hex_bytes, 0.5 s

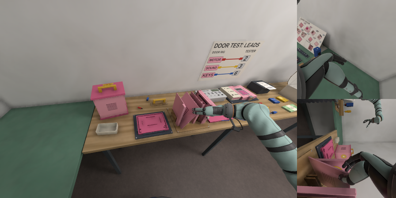R 265 386 345, -34 68 65, -94 -30 -18, 17, tips 13 25 104, 20 55 105, 5 54 105. L -482 118 112, -59 50 64, 55 -33 77, 81, tips 13 10 103, 18 -89 104, 3 -89 105. Base. Head -10 32. Camera 529, 2 66 75, 100 -3 0

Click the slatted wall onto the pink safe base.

7A08DB84D87286079CC687FC7B481080481580E800827809800800800800800800000800800800800800800800800800800800800800800
